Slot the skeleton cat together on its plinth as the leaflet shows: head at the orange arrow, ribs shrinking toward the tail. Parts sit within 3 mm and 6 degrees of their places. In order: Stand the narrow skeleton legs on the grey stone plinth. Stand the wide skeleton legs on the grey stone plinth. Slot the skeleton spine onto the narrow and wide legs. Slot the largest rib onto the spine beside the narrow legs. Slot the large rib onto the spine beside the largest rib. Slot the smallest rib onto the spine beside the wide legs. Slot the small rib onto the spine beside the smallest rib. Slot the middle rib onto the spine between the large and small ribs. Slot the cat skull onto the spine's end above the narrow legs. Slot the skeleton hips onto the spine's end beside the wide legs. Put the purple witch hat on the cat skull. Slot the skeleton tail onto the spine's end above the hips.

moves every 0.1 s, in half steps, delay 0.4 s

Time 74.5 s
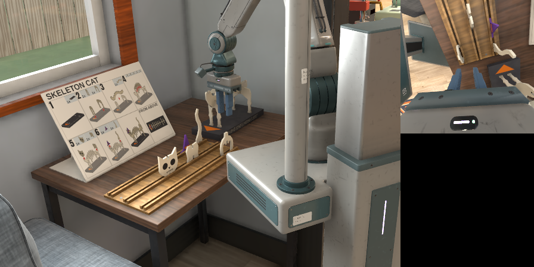C522 R512630604500600500434500575028e558505569

R500526498500498500500
R500516500
R502508500
hold
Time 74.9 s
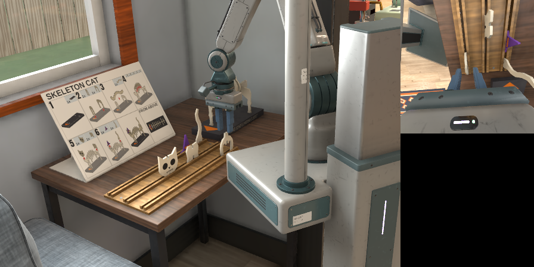C522 R512641599500600500422500563028e553508575

hold
R500500500500500500490
R502500500
R504500497500500500474
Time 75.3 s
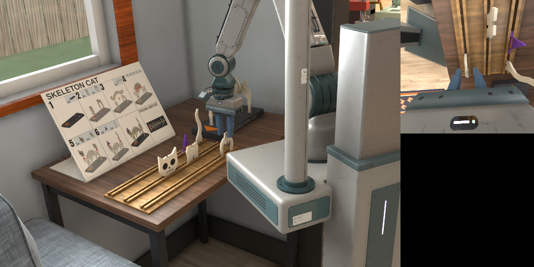C522 R512645598500600500422500563028e550510578

R504500497
hold
hold
R502496500
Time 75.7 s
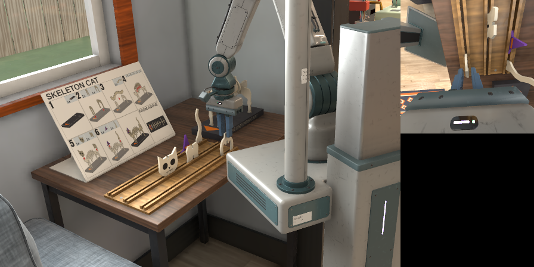C522 R512645598500600500422500563006e550510578

R502478500
R500454502500504500500
R501432514500516500500
R501420528500528500500
R502424542500534500500
